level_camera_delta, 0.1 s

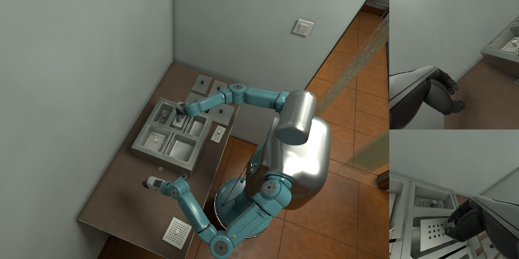R 2 1256 850, -3 100 3, -45 -3 89, 10, tips 15 32 124, 21 57 125, 4 57 125. L -120 1218 390, -20 98 7, 92 21 -34, 28, tips 15 -25 125, 21 -68 125, 4 -68 125. Base. Camera 1426, 6 86 51, 100 -7 0

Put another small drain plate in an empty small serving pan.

R499531500501502500490t501509497i499492497m500497499 L500500500500500500501t500500499i500500500m500500500 B500500500
